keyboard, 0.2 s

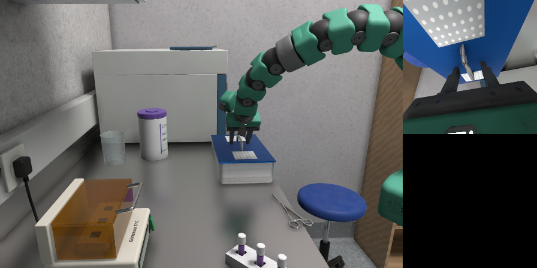R 136 336 1039, -3 86 52, -100 0 -5, 48. Camera 438, 0 29 96, 100 1 0

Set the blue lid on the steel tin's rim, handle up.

> r2 z2
